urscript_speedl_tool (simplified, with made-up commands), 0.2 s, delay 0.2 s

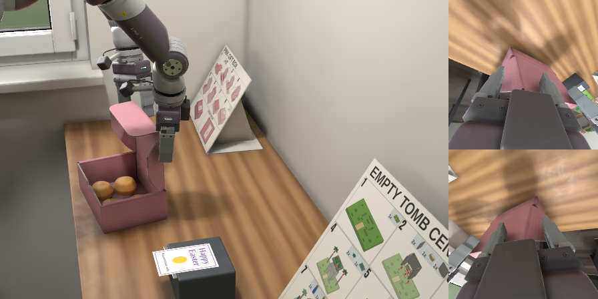R -120 633 1243, -10 97 23, 8 23 -97, 77. L -204 634 1420, 11 97 -22, 70 -23 -68, 77. Base. Camera 1673, 1 46 89, 100 -1 0

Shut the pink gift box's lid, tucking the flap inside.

right: speedl(in_tool([-0.035, -0.039, 0.016, 0.00, 0.00, 0.00]), a=5)
right: rq_move(46)
left: speedl(in_tool([-0.031, 0.038, 0.017, 0.00, 0.00, 0.00]), a=5)
left: rq_move(46)
set_base([0.000, 0.000, 0.00])
